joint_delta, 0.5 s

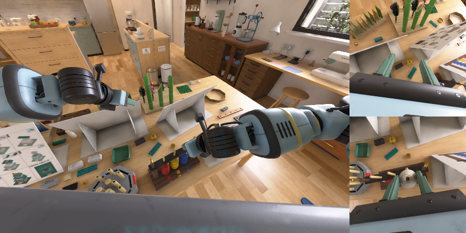R joints 101 33 -105 133 47 -69 -103, 379 -44 239, 45 30 -84, 55 -83 0, 42. L joints 106 59 -89 127 57 -73 -114, 493 234 362, 67 -8 -74, -12 -99 -1, 60. Torso joints 503. Base. Head 3 45. Camera 114 4 670, 70 4 -71, 5 -100 0

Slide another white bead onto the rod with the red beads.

R477467493433486527483490 L500499500501500499501500 B500500500 E500499
